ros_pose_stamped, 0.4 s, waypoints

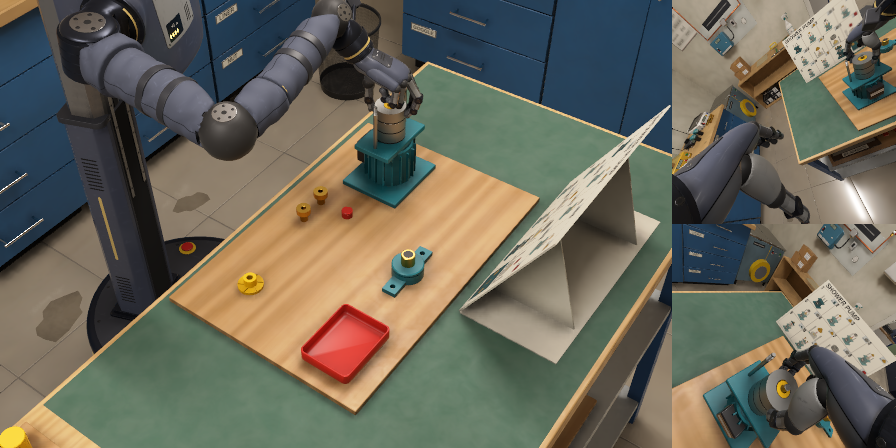R 563 -30 189, 0 0 -100, 100 9 0, 53, tips 15 13 124, 24 81 125, 6 81 125, -10 40 63, -21 39 57. L 392 328 331, 0 0 -100, -99 17 0, 96, tips 15 12 123, 21 -106 124, 4 -106 125, -13 -107 122, -28 -104 102. Base. Camera 908 -1399 1261, -23 68 -70, 96 29 -3
right_pose: {position: {x: 0.5626, y: -0.0301, z: 0.1894}, orientation: {x: 0.674, y: 0.738, z: -0.001, w: 0.001}}
right_gripper: {position: 0.0534}
right_thumb: {thumb_x: 0.0149, thumb_y: 0.0126, thumb_z: 0.1242}
right_index: {index_x: 0.0237, index_y: 0.0811, index_z: 0.1250}
right_middle: {middle_x: 0.0064, middle_y: 0.0809, middle_z: 0.1250}
right_ring: {ring_x: -0.0098, ring_y: 0.0400, ring_z: 0.0631}
right_little: {little_x: -0.0210, little_y: 0.0391, little_z: 0.0568}
left_pose: {position: {x: 0.3919, y: 0.3280, z: 0.3310}, orientation: {x: 0.644, y: -0.765, z: -0.002, w: 0.001}}
left_gripper: {position: 0.0960}
left_thumb: {thumb_x: 0.0151, thumb_y: 0.0120, thumb_z: 0.1231}
left_index: {index_x: 0.0211, index_y: -0.1057, index_z: 0.1242}
left_middle: {middle_x: 0.0040, middle_y: -0.1062, middle_z: 0.1253}
left_ring: {ring_x: -0.0125, ring_y: -0.1069, ring_z: 0.1215}
left_little: {little_x: -0.0281, little_y: -0.1044, little_z: 0.1022}
base: {forward: 0.0000, left: 0.0000, turn_left: 0.000}

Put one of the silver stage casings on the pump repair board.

right_pose: {position: {x: 0.5631, y: -0.0299, z: 0.2142}, orientation: {x: 0.675, y: 0.738, z: -0.001, w: 0.001}}
right_gripper: {position: 0.0381}
right_thumb: {thumb_x: 0.0158, thumb_y: 0.0303, thumb_z: 0.1222}
right_index: {index_x: 0.0227, index_y: 0.0701, index_z: 0.1240}
right_middle: {middle_x: 0.0056, middle_y: 0.0709, middle_z: 0.1230}
right_ring: {ring_x: -0.0098, ring_y: 0.0401, ring_z: 0.0582}
right_little: {little_x: -0.0209, little_y: 0.0401, little_z: 0.0531}
left_pose: {position: {x: 0.3921, y: 0.3282, z: 0.3309}, orientation: {x: 0.644, y: -0.765, z: -0.002, w: 0.001}}
